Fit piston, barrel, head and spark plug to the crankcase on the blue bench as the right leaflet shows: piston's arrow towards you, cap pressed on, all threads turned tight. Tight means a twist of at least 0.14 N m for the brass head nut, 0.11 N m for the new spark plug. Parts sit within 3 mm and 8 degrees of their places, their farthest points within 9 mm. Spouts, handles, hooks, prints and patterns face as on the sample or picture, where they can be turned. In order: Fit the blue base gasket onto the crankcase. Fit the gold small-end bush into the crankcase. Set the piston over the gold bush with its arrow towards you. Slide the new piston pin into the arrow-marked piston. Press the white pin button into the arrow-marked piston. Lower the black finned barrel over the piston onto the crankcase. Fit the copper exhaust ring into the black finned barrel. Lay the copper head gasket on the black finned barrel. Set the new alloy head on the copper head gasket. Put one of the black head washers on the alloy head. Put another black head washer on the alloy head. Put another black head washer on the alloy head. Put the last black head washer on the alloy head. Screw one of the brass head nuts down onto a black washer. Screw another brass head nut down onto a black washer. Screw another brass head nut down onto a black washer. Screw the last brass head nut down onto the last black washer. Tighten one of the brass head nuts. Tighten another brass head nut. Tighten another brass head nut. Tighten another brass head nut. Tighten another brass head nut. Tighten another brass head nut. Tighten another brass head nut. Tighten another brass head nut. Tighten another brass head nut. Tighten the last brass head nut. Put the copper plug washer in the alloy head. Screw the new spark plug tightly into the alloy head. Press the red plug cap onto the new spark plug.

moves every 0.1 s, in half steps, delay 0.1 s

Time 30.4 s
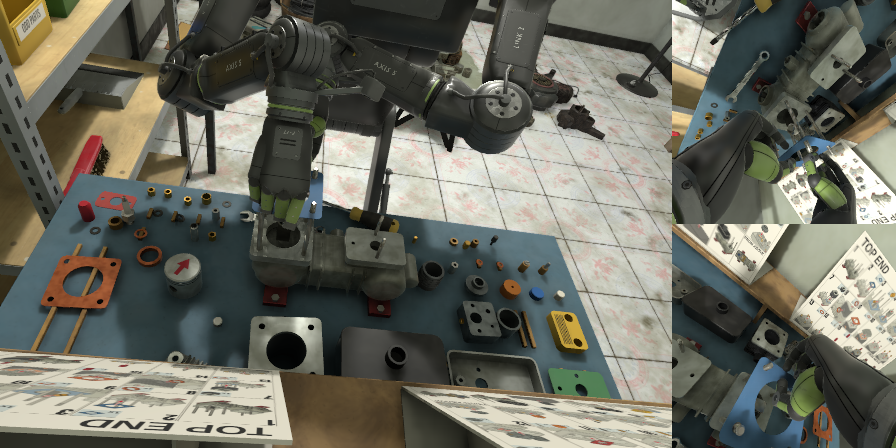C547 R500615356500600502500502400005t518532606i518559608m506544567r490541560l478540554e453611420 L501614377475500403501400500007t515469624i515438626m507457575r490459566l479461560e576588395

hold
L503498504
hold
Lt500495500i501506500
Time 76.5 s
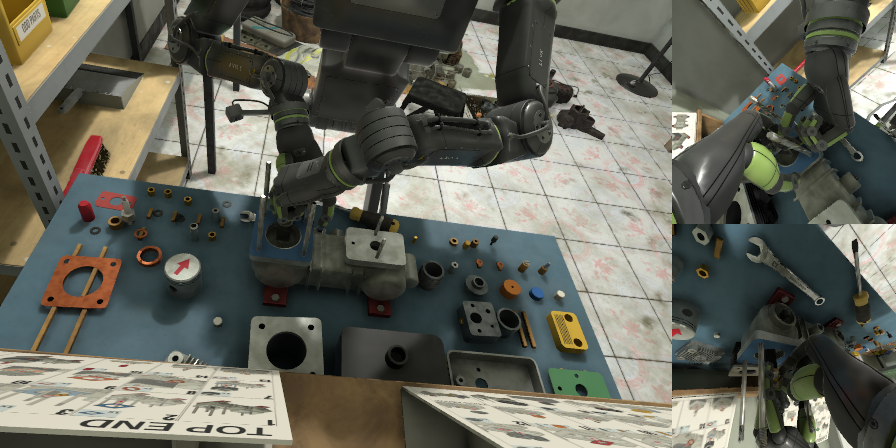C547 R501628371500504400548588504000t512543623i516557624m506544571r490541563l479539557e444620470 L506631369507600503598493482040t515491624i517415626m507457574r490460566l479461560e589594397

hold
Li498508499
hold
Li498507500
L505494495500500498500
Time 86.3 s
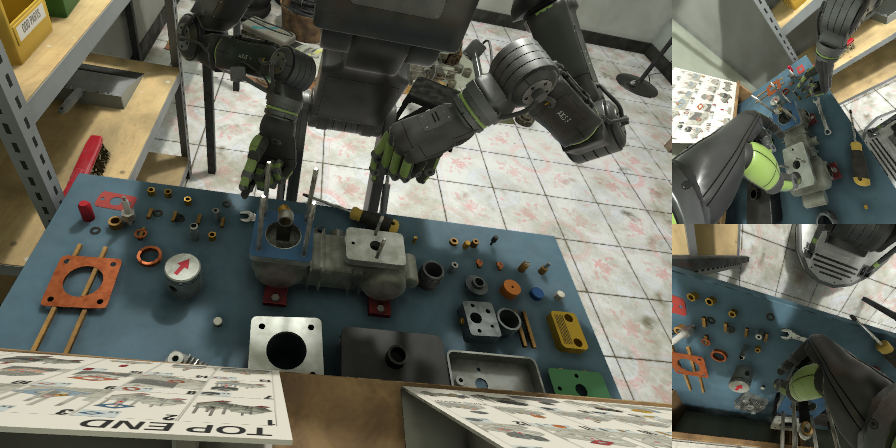C547 R481639390466529410522595522007t515531626i516565628m506541582r490541561l478540555e446621477 L542610377502600502599498516039t515490624i515416625m507457574r490460566l479461560e626594406

Rt501466497i505528496m501556534r500501503l500499504
Rt501477495i505514496m502541509r500500502l500499503
Rt500490497i503508497m501518499r500500502
Rm500508499r500499501
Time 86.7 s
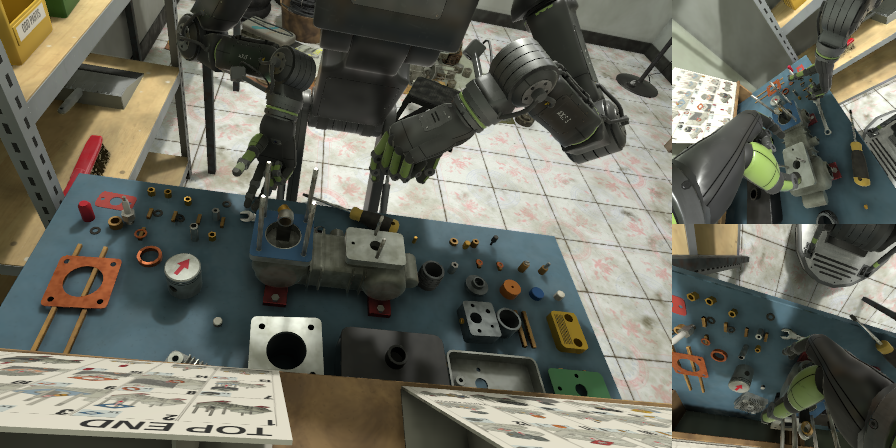C547 R481639390466529410522595522094t515491624i522599626m506601626r490541565l478539559e446621477 L542610377502600502599498516039t515490624i515416625m507457574r490460566l479461560e626594406

Rr500499501
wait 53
Ri501504499
hold
hold
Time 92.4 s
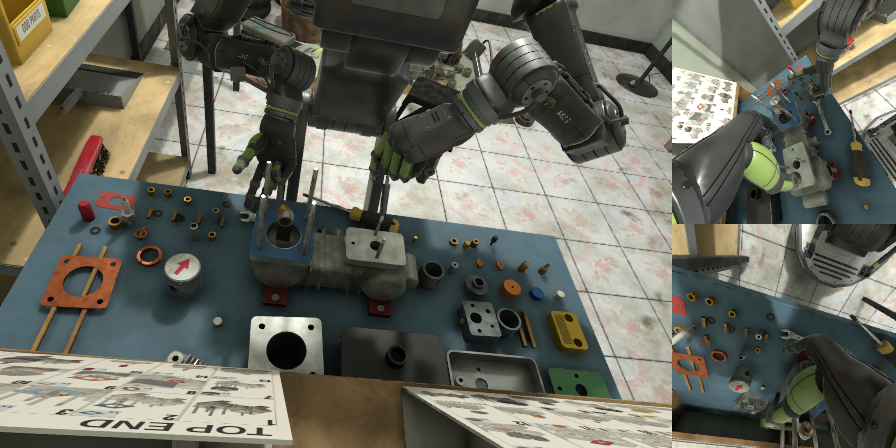C547 R481639390466529410522595522096t515488623i523604625m506606625r490540566l479539559e446621477 L542610377502600502599498516039t515490624i515416625m507457574r490460566l479461560e626594406

hold
hold
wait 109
Rt500512502i500494501m500493500 L518512507500494500500
Rt500517502i500488501m500488500 L537524511498488502500
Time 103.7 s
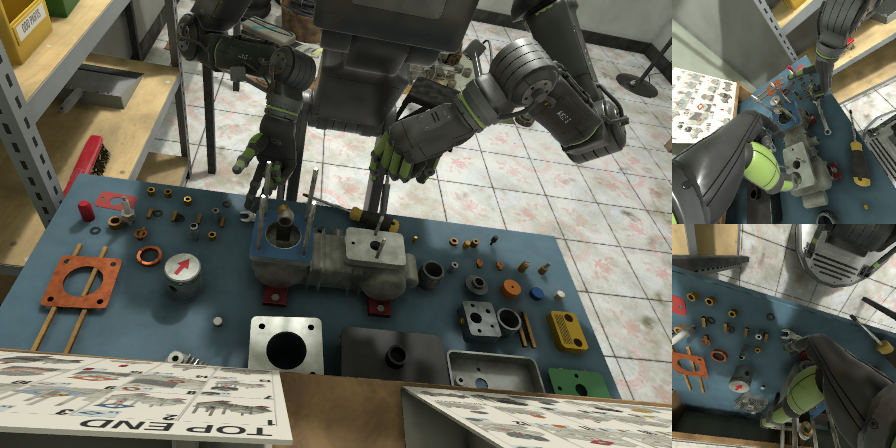C547 R481639390466529410522595522096t515488623i524605624m506606625r490540566l479539559e446621477 L542610377502600501599498516039t515490624i515416625m507457574r490460566l479461560e626594406

Rt500515501i500487500m500488500 L548532515498484502500
Rt500511500i500489500m500488500 L550534515498484502500
Rt500511500i500488500m500488500 L543530512498486500500
Rt500514500i500488500m500488500 L533524510498488500500
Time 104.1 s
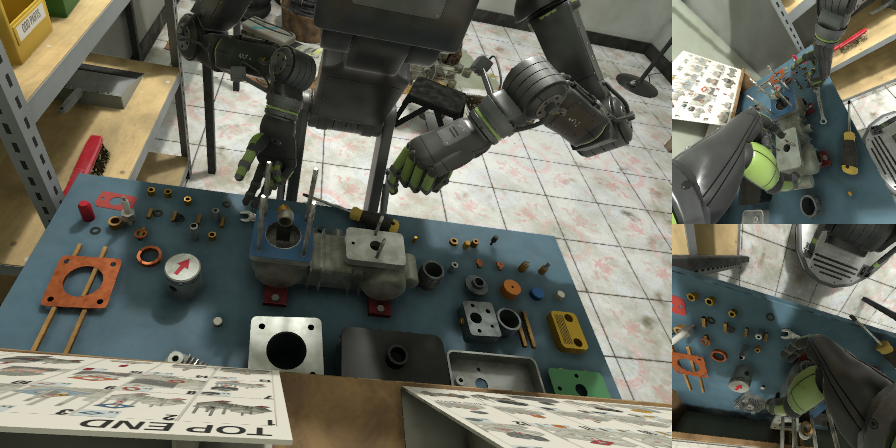C547 R481639390466528410522595522067t515507625i524589625m506590625r490540566l479539559e446621477 L553617380500600501596500528039t515490624i515416625m507457574r490460566l479461560e636597415

Rt500512500i500489500m500488500 L518514507
Rt500510500i500488500m500488500
Rt500508500i500489500m500488500
Rt501513497i499493499m500493498r500500499
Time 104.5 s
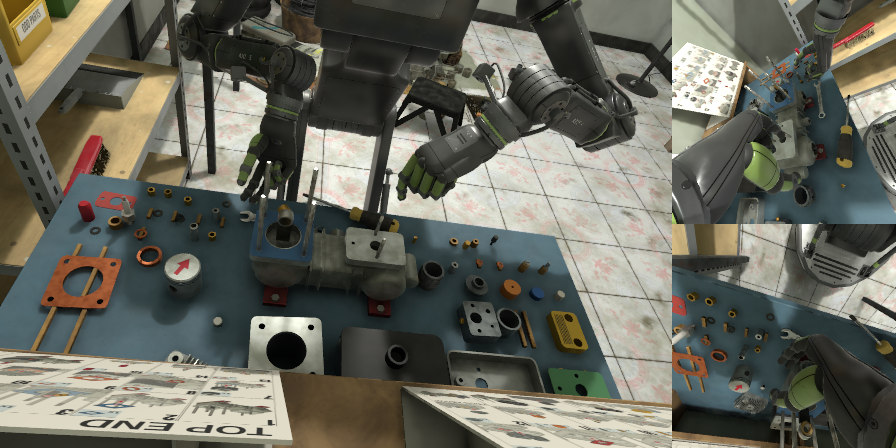C547 R481639390466528410522595522033t515523625i524571626m506572625r490540566l479539559e446621477 L556620381500600500595500531039t515490624i515416625m507457574r490460566l479461560e640598421

Rt500503500i500497500m500496500r500500501
R502498502t502517495i499490498m500491498r500500499l500500499
R511490496498494498500t500496501i501500500m500499501r500500501l500500501
R520482490496486499500
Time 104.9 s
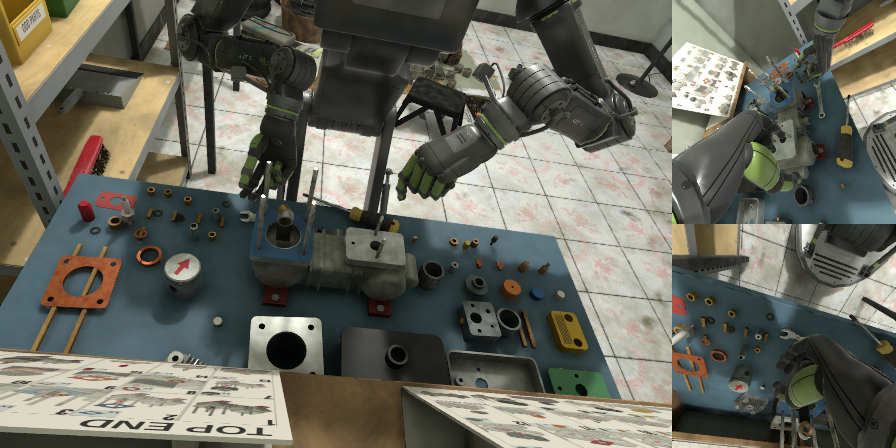C547 R482639390467528410522595522013t516535622i523563624m506564624r490540565l478539559e446621477 L556620381500600500595500531039t515490624i515416625m507457574r490460566l479461560e640598420

R524480487494484499500
R524480487494484499500
R526480489494482499500
R526478489494482499500
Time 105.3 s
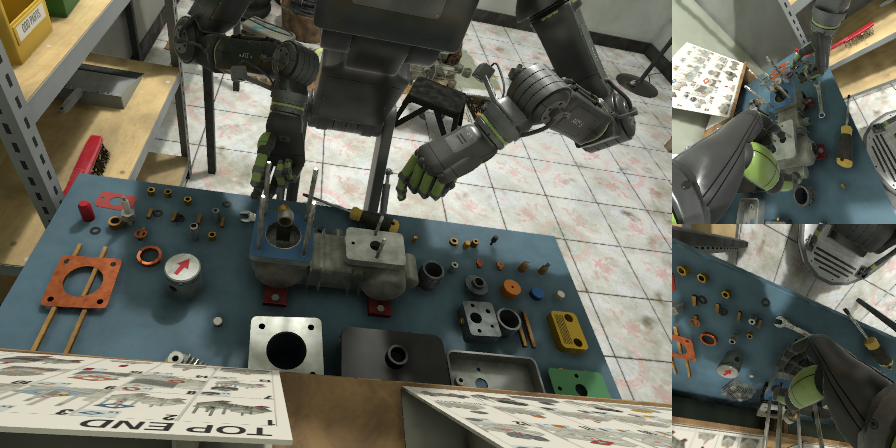C547 R488634386480524405520596520027t515526624i524568625m506567625r490540567l478539560e445621473 L556620381500600500595500531039t515490624i515416625m507457574r490460566l479461560e640598420

R526478487494484499500
R526478487496482499500
R524480485496480499500
R519482484494478499500
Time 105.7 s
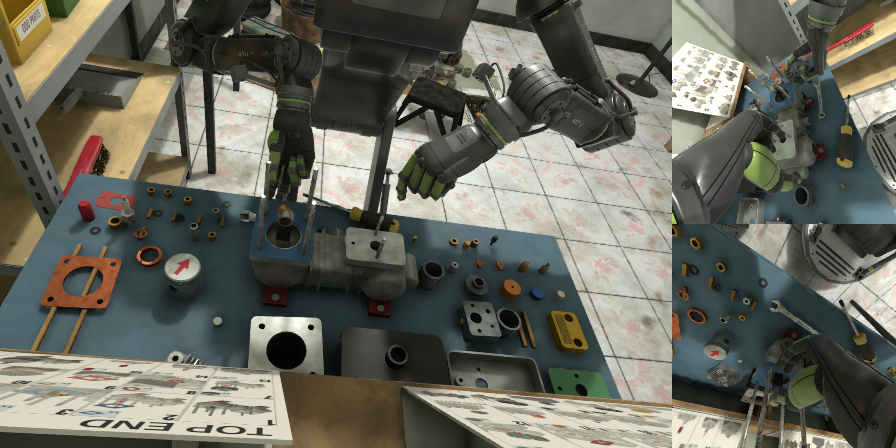C547 R494630383492521403519596519027t515526624i524568625m506567625r490540567l478539560e444621470 L556620381500600500595500531039t515490624i515416625m507457574r490460566l479461560e640598420

R513488481496472501500
R504492479498466500500e451470481
R495496476498466502500
R492500479498468502500
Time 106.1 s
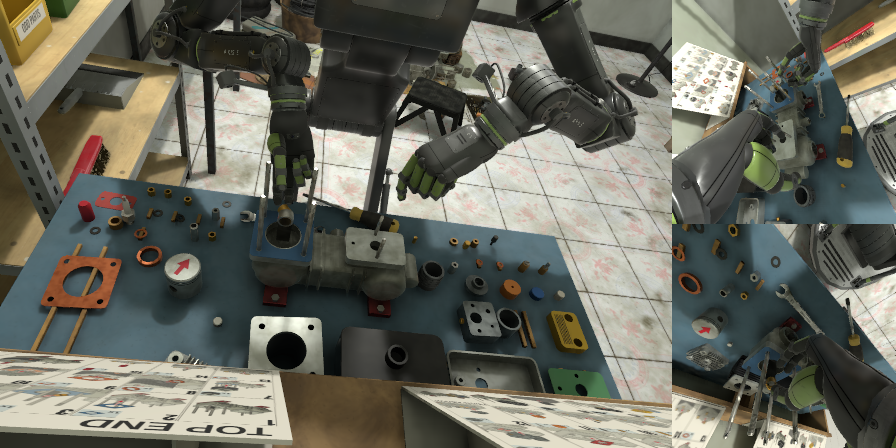C547 R497628378516518403513597521027t515526624i524568625m506567625r490540567l478539560e434614464 L556620381500600500595500531039t515490624i515416625m507457574r490460566l479461560e640598420

R493500483498474502500
R494498489498480502500
R497498494500488502500
hold
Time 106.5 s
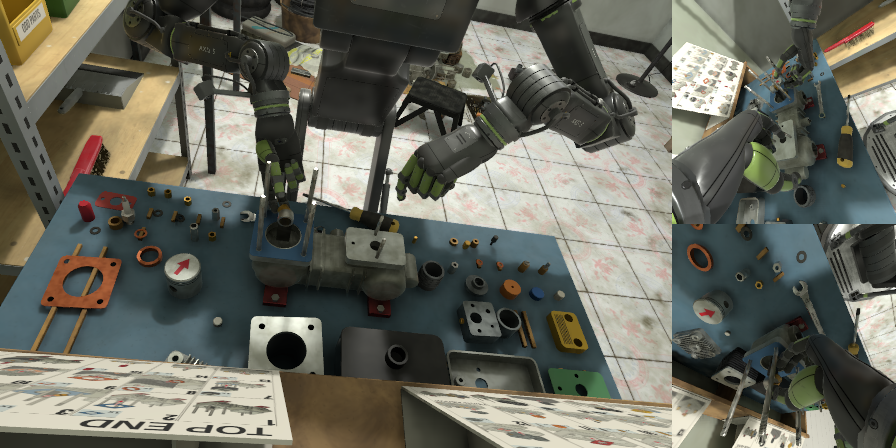C547 R496628375531518407508597522027t515526624i524568625m506567625r490540567l478539560e426608461 L556620381500600500595500531039t515490624i515416625m507457574r490460566l479461560e640598420

hold
hold
R504498497500500498500
R507500493
R508500490500500498500
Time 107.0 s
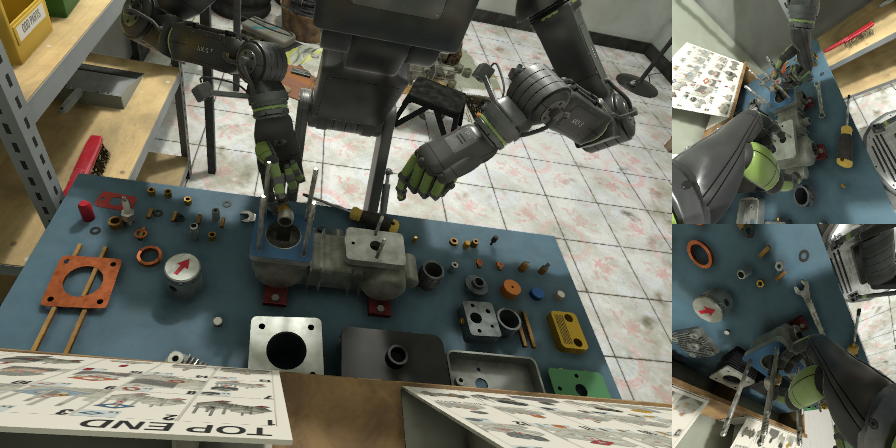C547 R497628374531518407508597522027t515526624i524568625m506567625r490540567l478539560e426608460 L556620381500600500595500531039t515490624i515416625m507457574r490460566l479461560e640598420

R506500491
R506500491500500498500
R505500493
R503498495
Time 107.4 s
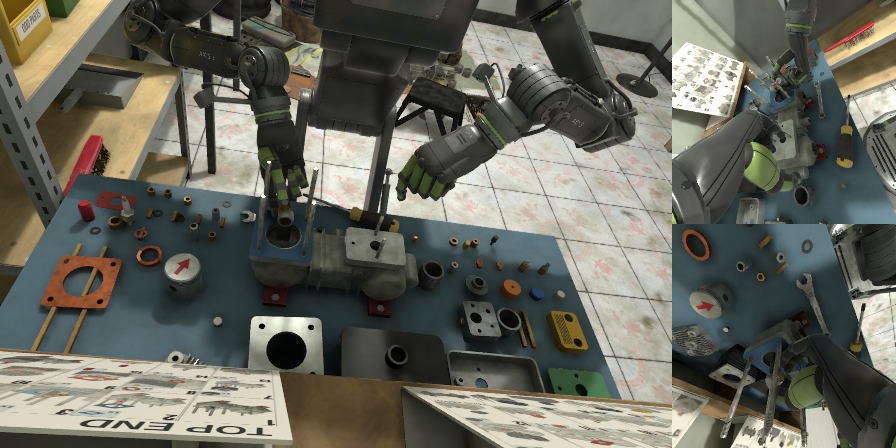C547 R499628372531518407510597522027t515526624i524568625m506567625r490540567l478539560e428609458 L556620381500600500595500531039t515490624i515416625m507457574r490460566l479461560e640598420

hold
Rm500501500
hold
hold
Rm501502500
R498500502
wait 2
Rm500502501
hold
Rm500503501
hold
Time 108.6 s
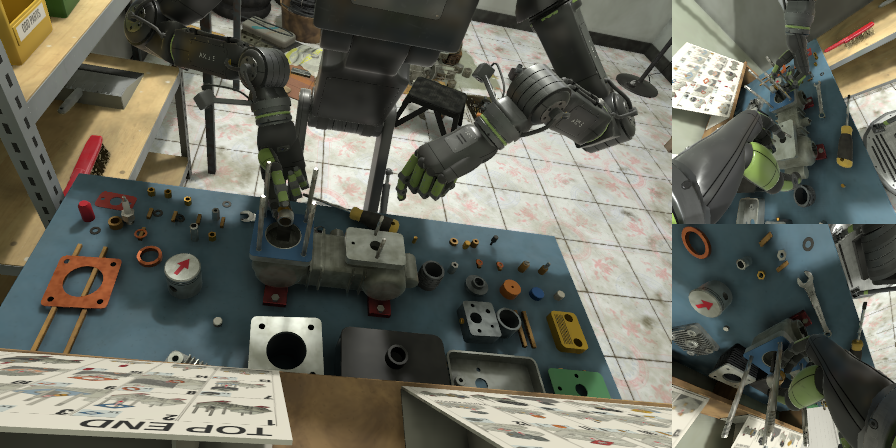C547 R498628371531518407510597522027t515526624i524568625m506567625r490540567l478539560e428609458 L556620381500600500595500531039t515490624i515416625m507457574r490460566l479461560e640598420

R498500502
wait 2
Rt500505500i500496500m500496500
hold
R498498500498500500500t500505500i499496500m500495500
Rt500504500i499496500m500495500
R500498502t500505500i500496500m500495500
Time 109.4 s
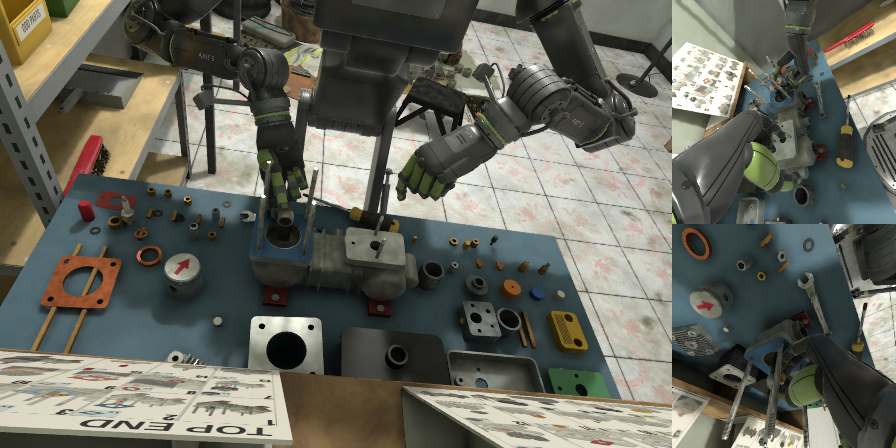C547 R498628371531517407510597521018t515530624i524564625m506563625r490540567l478539560e428609458 L556620381500600500595500531039t515490624i515416625m507457574r490460566l479461560e640598420

Rt500499500i500496500m500495500
Ri500496500m500500499
Ri500496500
hold
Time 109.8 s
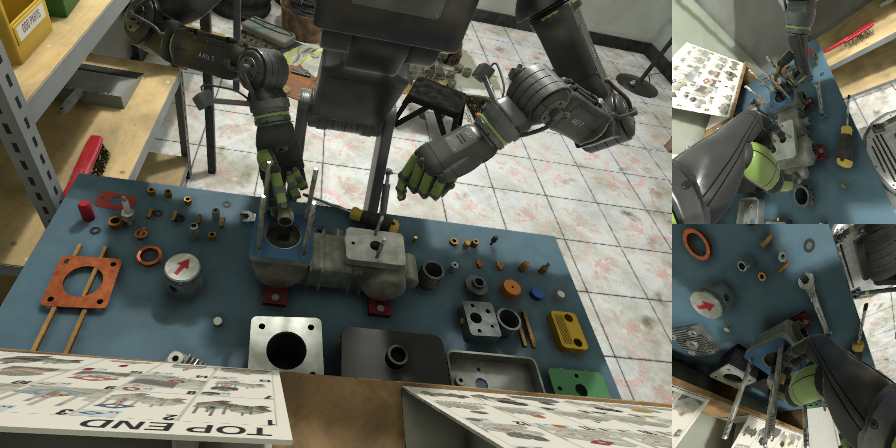C547 R498629371531517407510597521015t515530625i524559625m506560626r490540567l478539560e428609458 L556620381500600500595500531039t515490624i515416625m507457574r490460566l479461560e640598420

Rt501511497i499497498m500494498r500500498l501500499
Rt501517495i499495497m500491497r500500497l501500497
Rt501514496i499495498m500493498r500500497
Rt501515495i499494498m499492497r500500497l501500497
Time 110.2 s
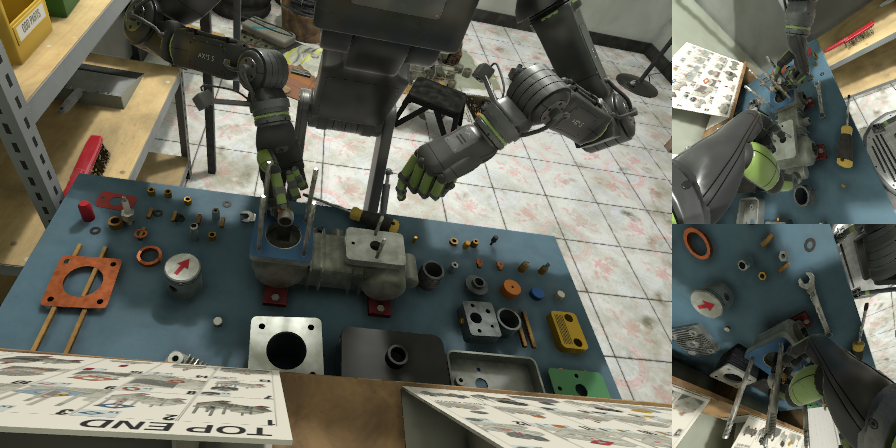C547 R498628371531517407510597521011t516533624i524558625m507559625r490540564l479539558e428609458 L556620381500600500595500531039t515490624i515416625m507457574r490460566l479461560e640598420

Rt501517494i498492497m499490496r500500497
Rr500500497l501501497
Rr500500497
Rr500500497l500500498
R501498504500502500500i499493498r500501497l500500498
R503498504500506500500
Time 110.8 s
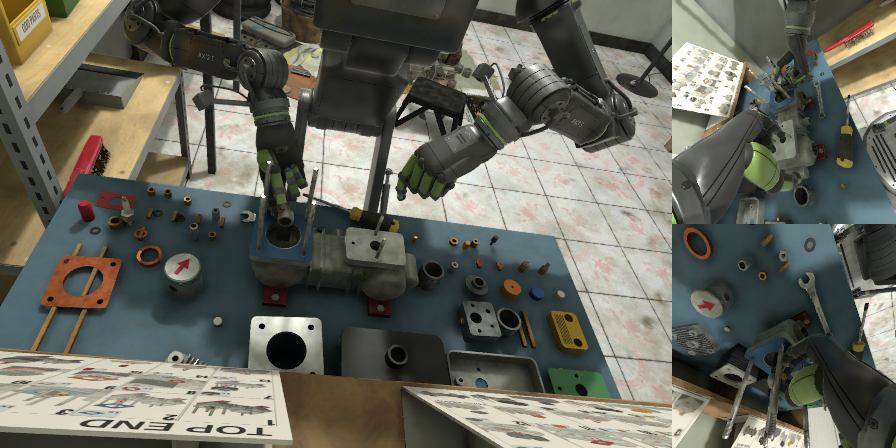C547 R498628371531517407510597521011t516533624i524558625m506559625r490540559l479540553e428609458 L556620381500600500595500531039t515490624i515416625m507457574r490460566l479461560e640598420

R507498503500508500500
R507498503500510500500r499501499l500501499
R509498502500510500500t501519494i498491497m499490496
R509498502500510500500t501521492i498490496m499488495r500501499
